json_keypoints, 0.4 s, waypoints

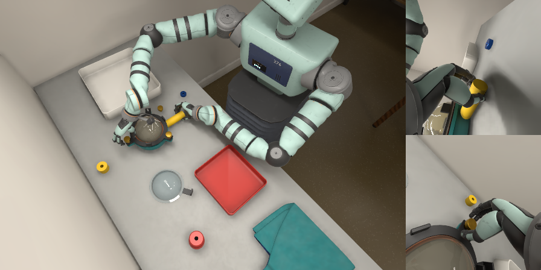R 654 -257 85, -1 2 -100, 98 -20 -1, 35, tips 14 17 105, 19 63 105, 4 64 105. L 406 -215 21, 36 -38 -85, 17 92 -34, 25, tips 14 -19 104, 19 -56 105, 6 -57 105. Base. Camera 809 274 979, -36 -32 -88, -67 74 1
{"right": {"points": [655.4, -258.8, 204.7, 627.7, -251.3, 85.0, 681.1, -262.4, 84.4], "thumb": [14.3, 16.8, 104.5], "index": [18.9, 63.5, 105.0], "middle": [3.5, 64.5, 104.8]}, "left": {"points": [362.2, -168.5, 122.7, 409.6, -193.5, 12.9, 401.8, -235.5, 28.5], "thumb": [14.0, -18.7, 104.3], "index": [18.8, -56.3, 105.3], "middle": [5.7, -57.2, 105.1]}, "base": [0.0, 0.0, 0.000]}

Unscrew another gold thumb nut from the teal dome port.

{"right": {"points": [657.1, -259.2, 206.1, 644.9, -234.5, 86.3, 669.2, -282.3, 86.0], "thumb": [13.7, 16.0, 104.5], "index": [18.3, 62.5, 105.3], "middle": [3.5, 61.9, 105.0]}, "left": {"points": [362.1, -168.5, 122.7, 407.9, -200.6, 15.5, 402.7, -228.7, 26.1], "thumb": [22.4, -71.8, 66.3], "index": [15.9, -19.1, 83.2], "middle": [4.3, -35.3, 94.2]}, "base": [-0.1, -0.1, 0.000]}
